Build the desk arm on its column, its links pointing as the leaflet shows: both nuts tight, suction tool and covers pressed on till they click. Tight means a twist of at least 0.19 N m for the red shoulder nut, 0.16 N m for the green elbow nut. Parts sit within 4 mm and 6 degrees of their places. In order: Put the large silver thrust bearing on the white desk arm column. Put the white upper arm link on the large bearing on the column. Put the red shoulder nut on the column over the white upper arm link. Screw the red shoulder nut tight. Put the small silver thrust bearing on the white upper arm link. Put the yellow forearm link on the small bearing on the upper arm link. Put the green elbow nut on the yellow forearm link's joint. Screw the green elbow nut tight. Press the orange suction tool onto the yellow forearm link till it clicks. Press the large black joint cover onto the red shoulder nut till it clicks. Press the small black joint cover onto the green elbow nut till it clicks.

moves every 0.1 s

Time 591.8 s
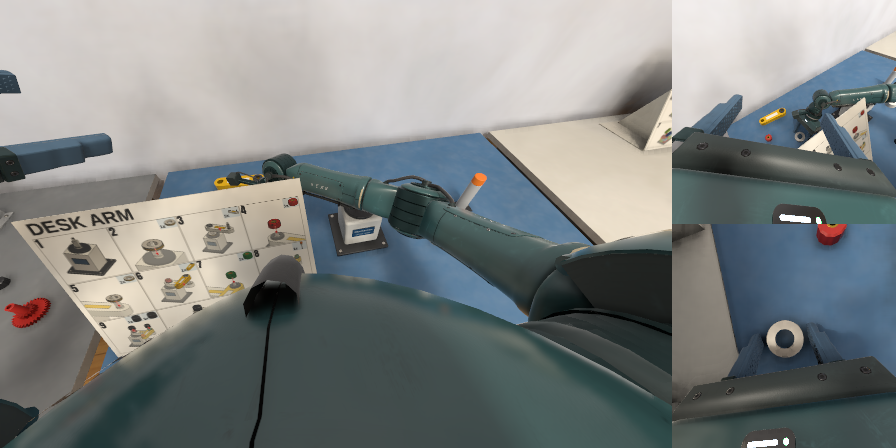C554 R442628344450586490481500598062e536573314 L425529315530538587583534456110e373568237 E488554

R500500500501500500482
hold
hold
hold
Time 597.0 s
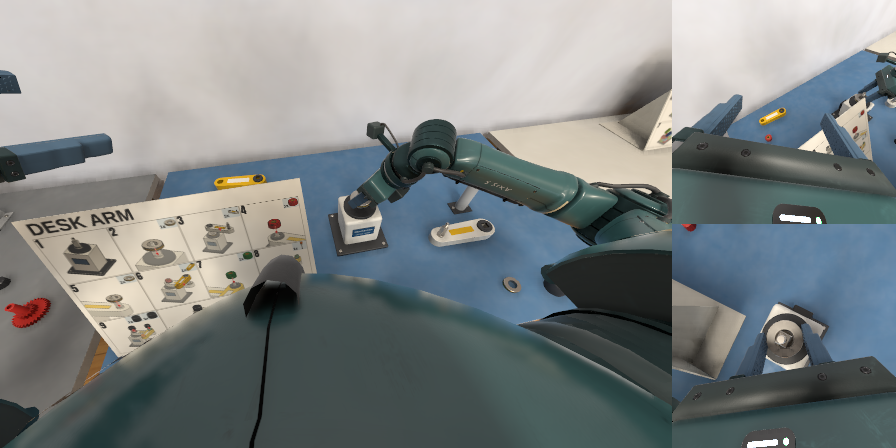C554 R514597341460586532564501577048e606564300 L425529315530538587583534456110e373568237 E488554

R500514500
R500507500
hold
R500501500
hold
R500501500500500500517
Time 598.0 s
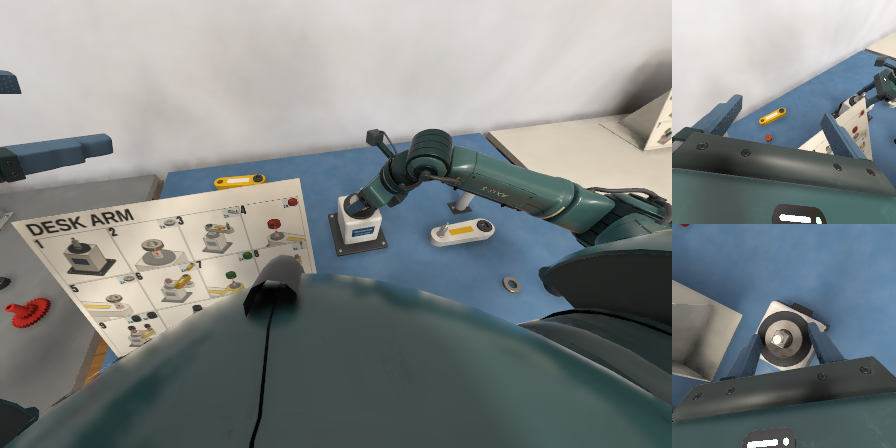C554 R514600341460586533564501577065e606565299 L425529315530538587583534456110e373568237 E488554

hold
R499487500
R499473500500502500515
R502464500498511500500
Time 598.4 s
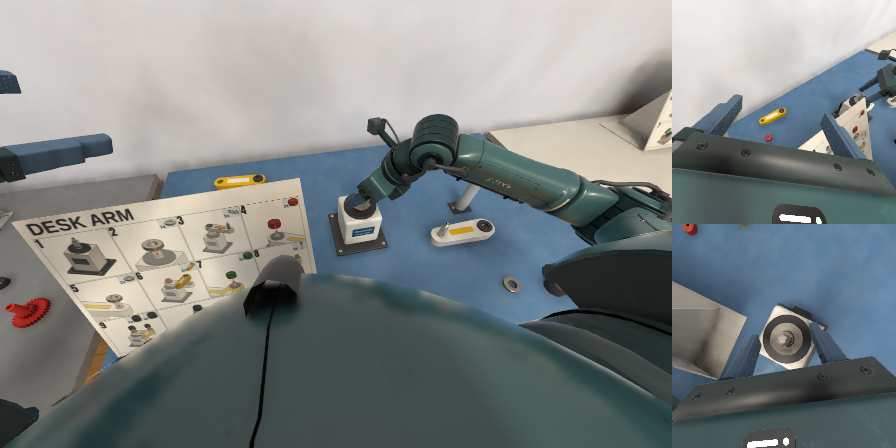C554 R514592341461586534566501575073e606564300 L425529315530538587583534456110e373568237 E488554

R506463501496519501500
R515473505496524502500
R525487507495526501500
R534498509495526501500
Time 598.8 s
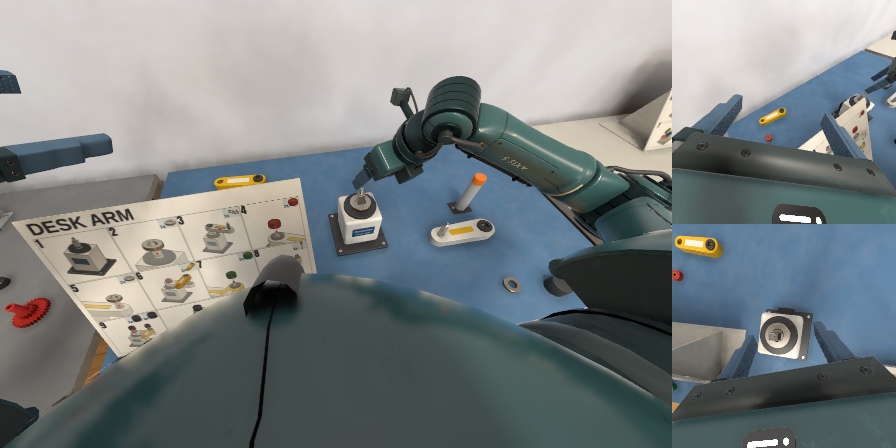C554 R522583343473588540589507546080e605560303 L425529315530538587583534456110e373568237 E488554

R538504510495526501500
R541508509495527501500
R542509508495527501500
R543510505495526501500
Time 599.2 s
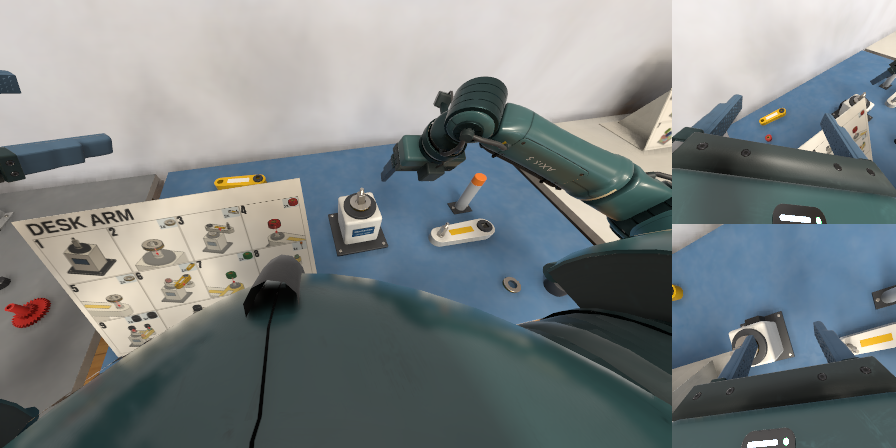C554 R540586347488590541599511507080e612558296 L425529315530538587583534456110e373568237 E488554

R543510502495526501500
R542510499495526501500
R542509497495527501500
R542509494495527501500
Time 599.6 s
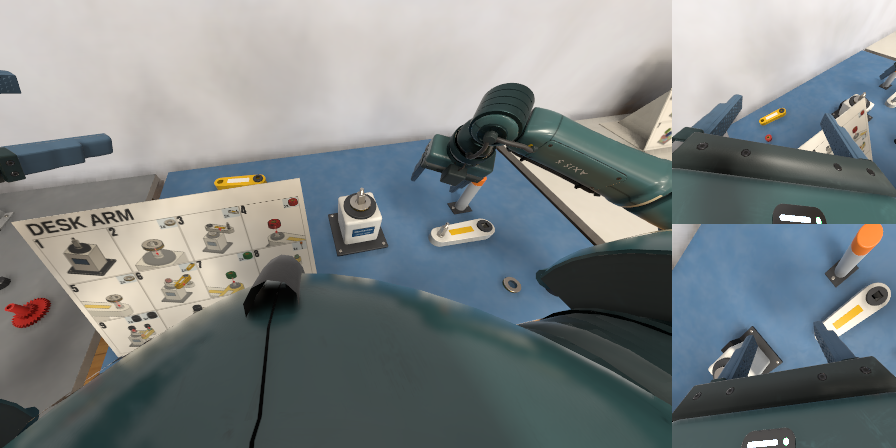C554 R559590346501593536593512466080e620553288 L425529315530538587583534456110e373568237 E488554

R542509491495527501500
R540510489494526501500
R537512489495526501500
R533516490495526501500
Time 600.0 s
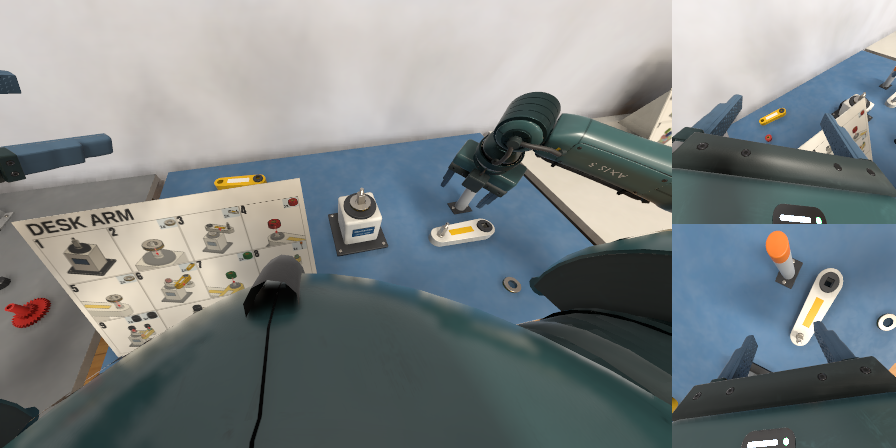C554 R574595342511596527575510435080e626546279 L425529315530538587583534456110e373568237 E488554

R529520491495526502500
R524525492495526502500
R519529494495526501500
R512531496495524501500
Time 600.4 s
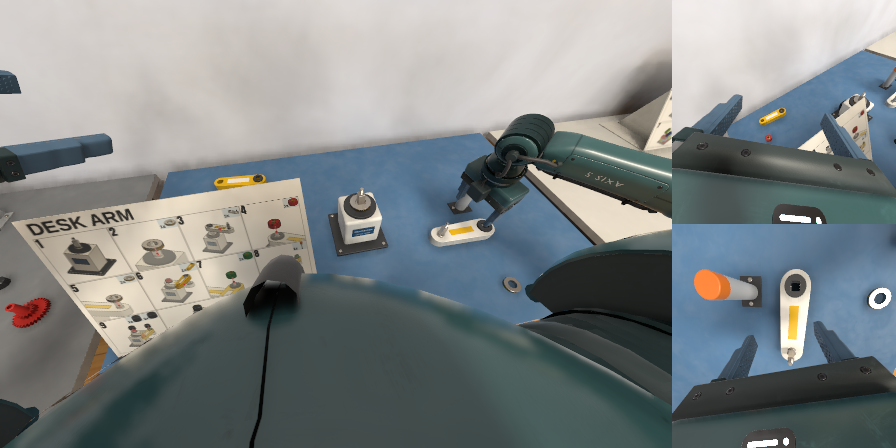C554 R585607338517598512540504408080e627545276 L425529315530538587583534456110e373568237 E488554

R507530498495521501500
R503524498496516500500e495511507
R501515499498510500500
R500506500500505500500
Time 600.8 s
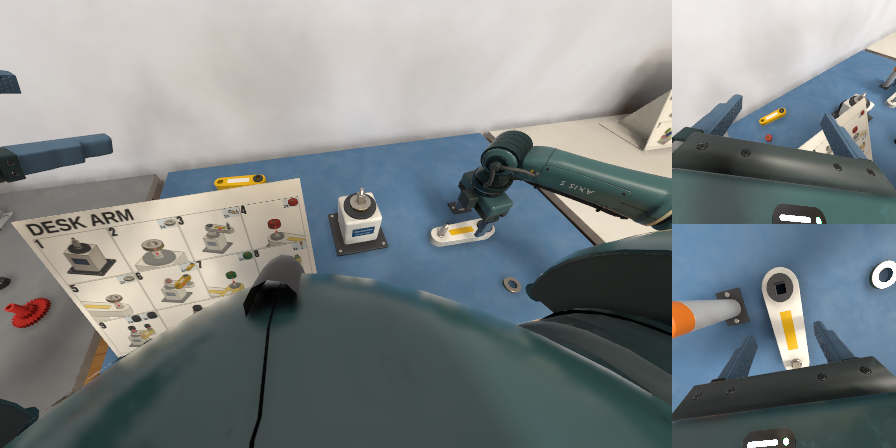C554 R587616337518598504519500402080e625550279 L425529315530538587583534456110e373568237 E488554

hold
R500500500
hold
R501502500
R502510498500499500500
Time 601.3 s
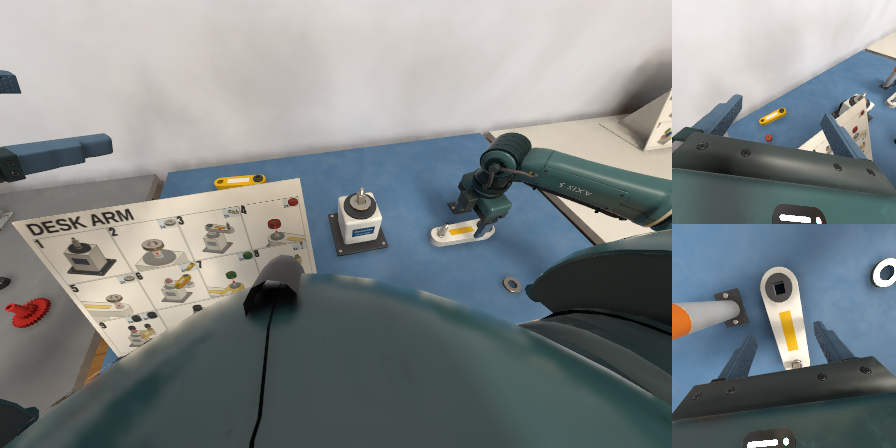C554 R587617337518598504519500402080e625550279 L425529315530538587583534456110e373568237 E488554

R504519496
R504523497
R503523499
R502519500
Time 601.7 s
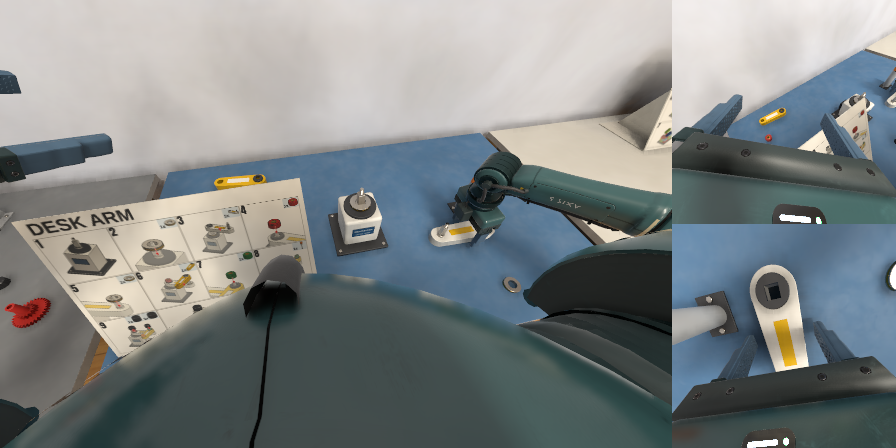C554 R588627336518598504520500402080e625553278 L425529315530538587583534456110e373568237 E488554

R501513500
R500507500
hold
hold
hold
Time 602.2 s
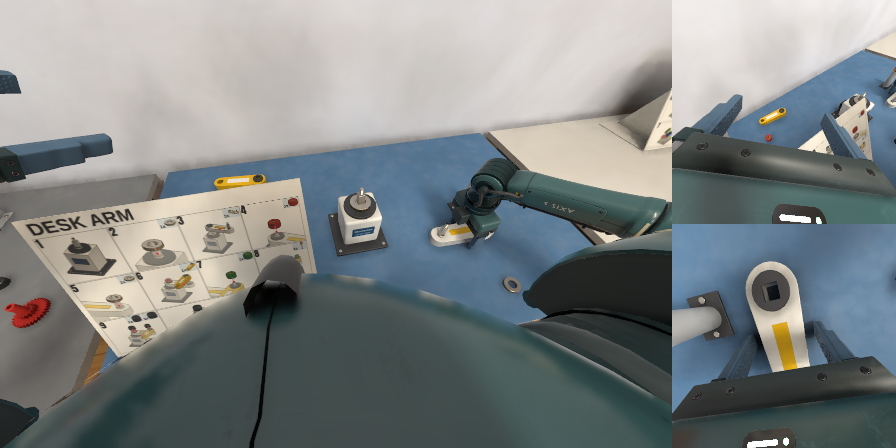C554 R589629336518598504520500402080e624554278 L425529315530538587583534456110e373568237 E488554

R500500500500500500460
R500500500500500500460
R500500500500500500460
R500500500500500500460
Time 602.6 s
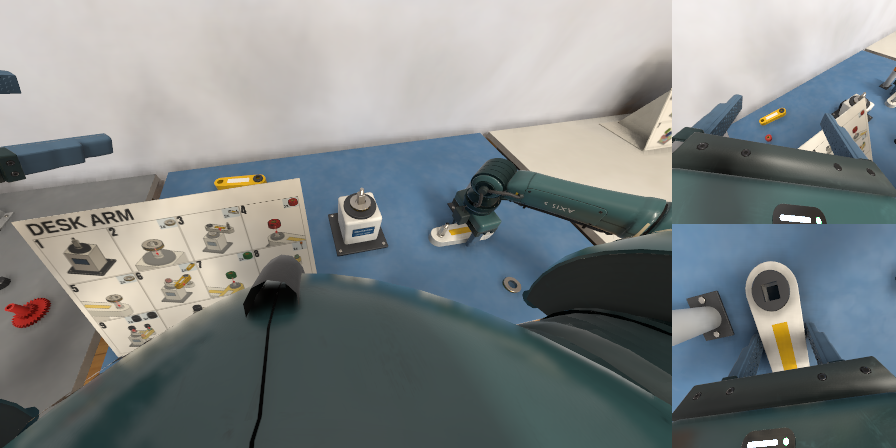C554 R589629336518598504520500402057e624554278 L425529315530538587583534456110e373568237 E488554

R500500500500500500460
R500500500500500500490
R500500500500500500490
R500500500500500500490
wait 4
R499487500500498500500
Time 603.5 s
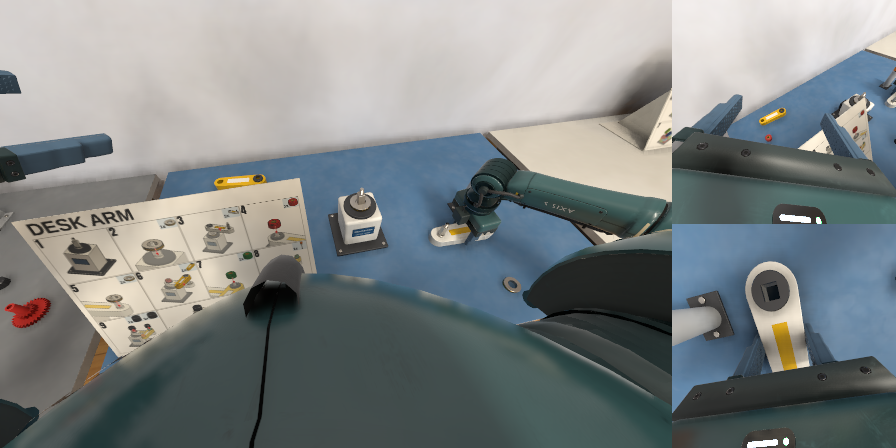C554 R588629336518598504520500402052e624554278 L425529315530538587583534456110e373568237 E488554

R497474500500496500500
R492468502500488500500
R486470503500479500500
R483477503500474500500
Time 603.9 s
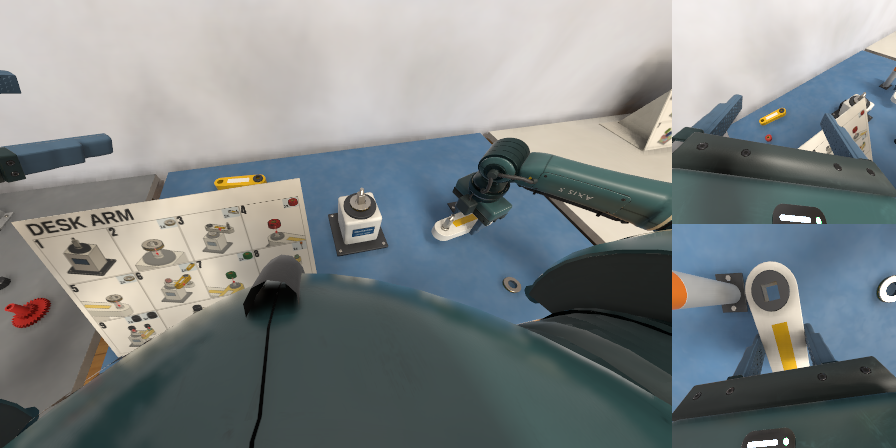C554 R584616337517598508542500409052e625550278 L425529315530538587583534456110e373568237 E488554

R482483503500472500500
R482486503500472500500
R482487503500473500500
R481488503500473500500
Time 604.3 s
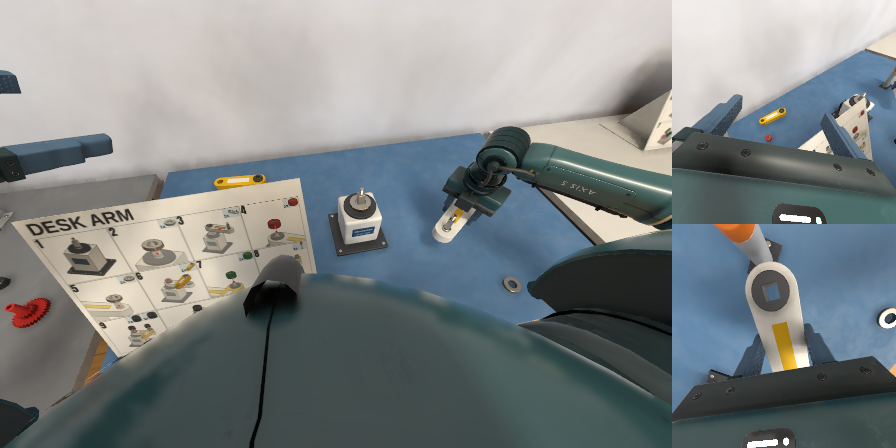C554 R576610338512598514576500434052e625550279 L425529315530538587583534456110e373568237 E488554

R481488503500473500500
R482487503501473500500
R482487503501473500500
R481488502500473500500
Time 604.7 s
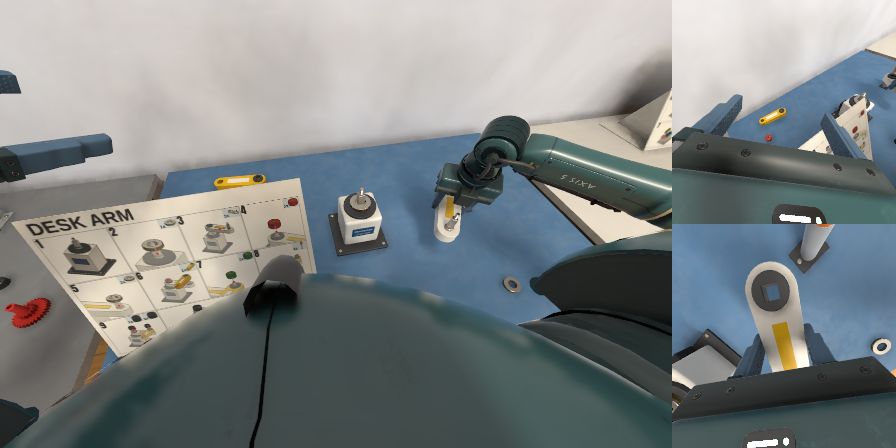C554 R568605340505598519596501471052e624550281 L425529315530538587583534456110e373568237 E488554

R481488502500473500500
R481487502500473500500
R481487502500473500500
R481488501500473500500
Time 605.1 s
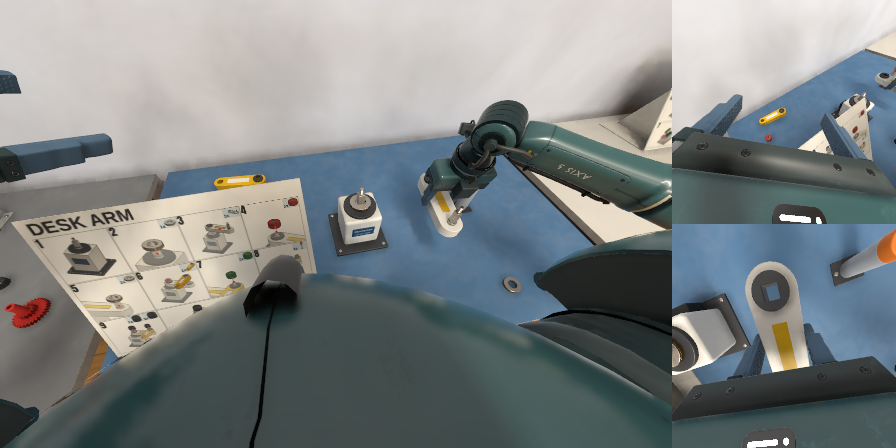C554 R560599341497598519599501512052e622552285 L425529315530538587583534456110e373568237 E488554

R482488501500473500500
R481487502500472500500
R481487501500473500500
R481487501500473500500
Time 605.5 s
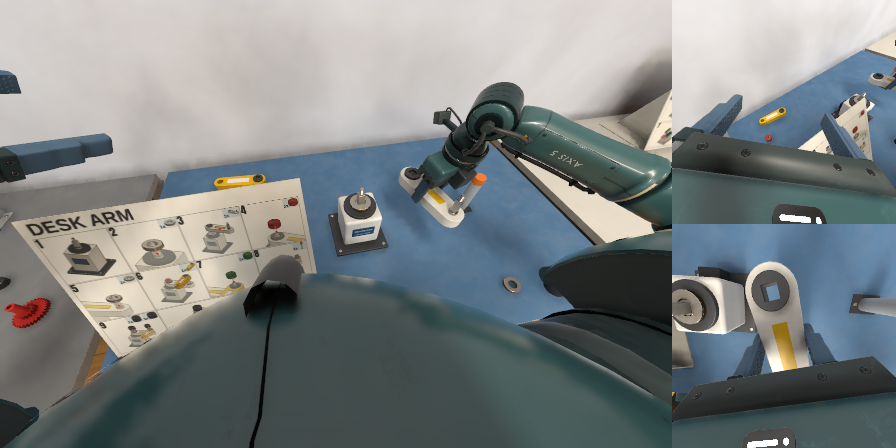C554 R553595341490598517588501547052e619553289 L425529315530538587583534456110e373568237 E488554

R482488501500473500500
R482488501500473500500
R482488501501473500500
R482488501501473500500
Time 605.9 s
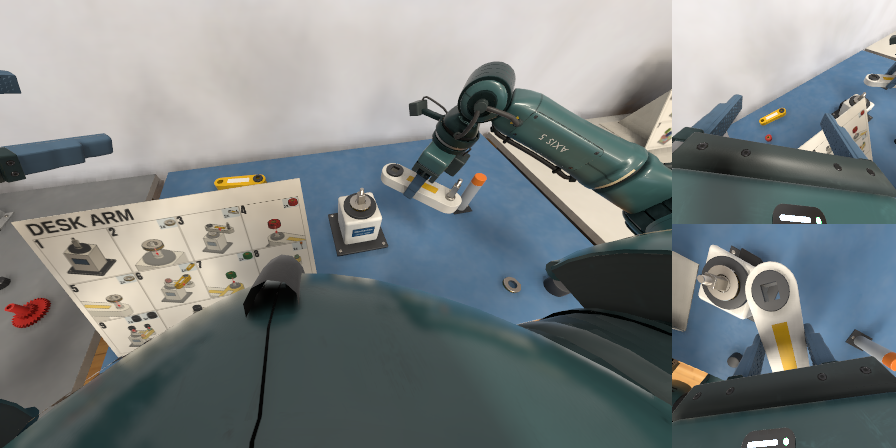C554 R544589342483598512558500582052e614555295 L425529315530538587583534456110e373568237 E488554

R481488500500472500500
R482488500500473500500
R482489501500473500500
R482490501500473500500
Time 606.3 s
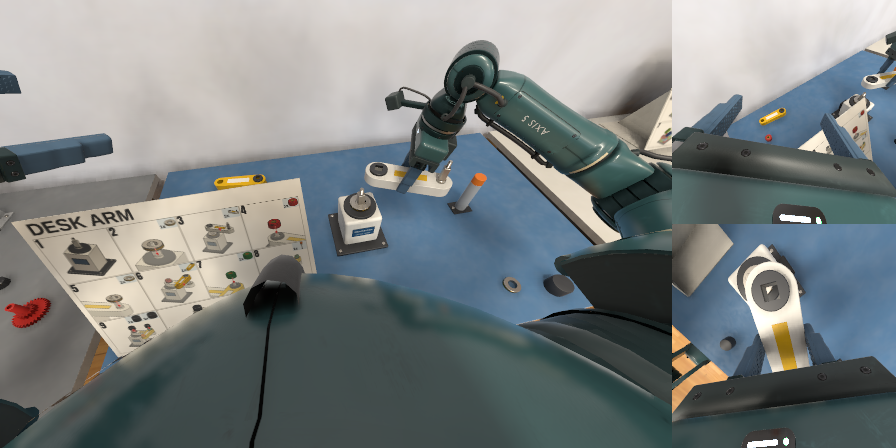C554 R536584342480598504520500598052e608556302 L425529315530538587583534456110e373568237 E488554

R482491500500473500500
R484493500500475500500
R487496501501479500500e489494511
R491502500501485500500e495492507
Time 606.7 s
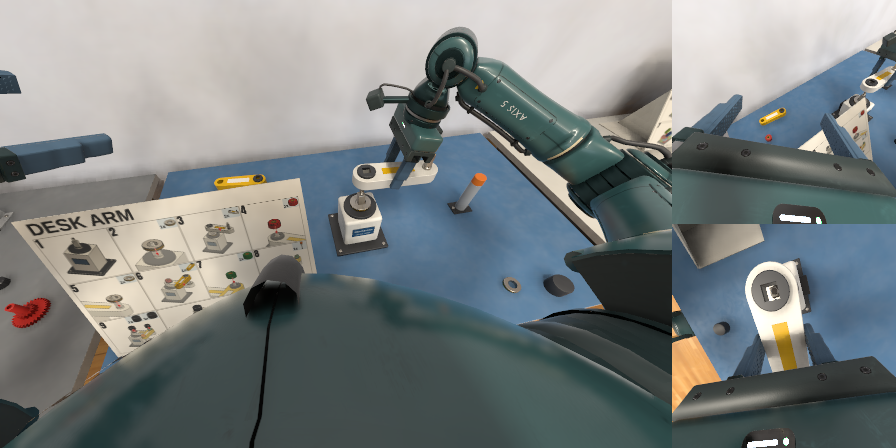C554 R530582343480598498488500599052e601555308 L425529315530538587583534456110e373568237 E488554

R495506500500492500500e500495502
R498505500
hold
hold
hold
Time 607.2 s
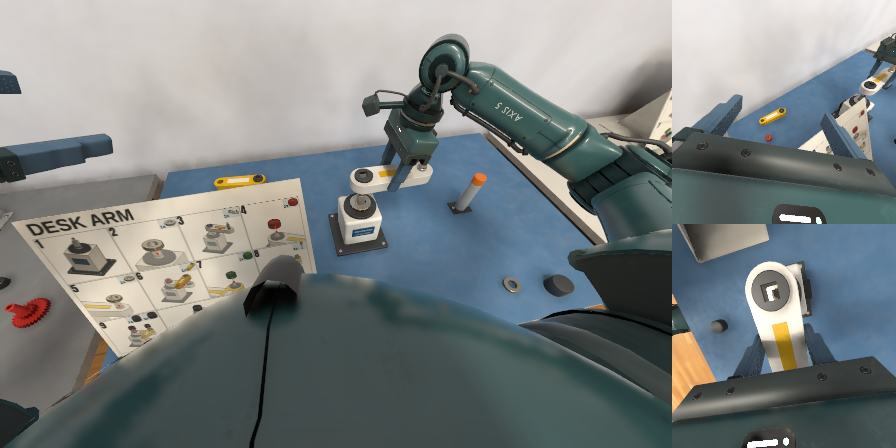C554 R528584343480598496481500598052e601553309 L425529315530538587583534456110e373568237 E488554

R501503501
R501508501
R501513501
R500515501
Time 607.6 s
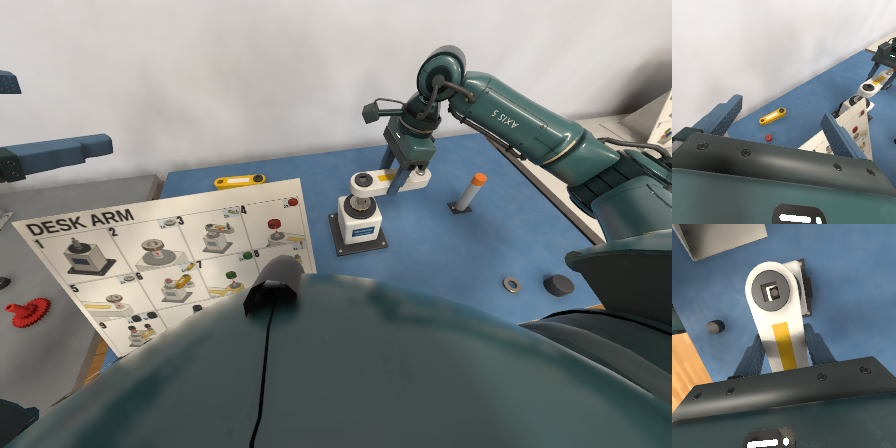C554 R529587343480598496481500598052e602555308 L425529315530538587583534456110e373568237 E488554

R500510500
hold
hold
R500500500
R500502500
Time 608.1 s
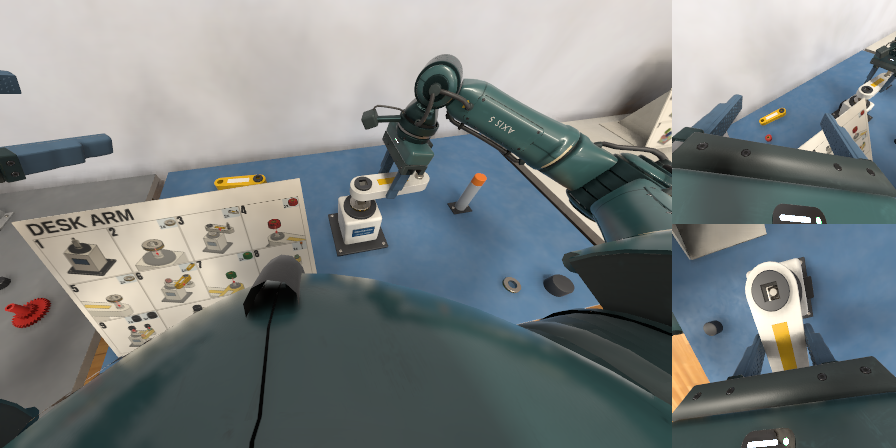C554 R529590343480598496481500598052e602556308 L425529315530538587583534456110e373568237 E488554

R500504500
R500505500
hold
hold
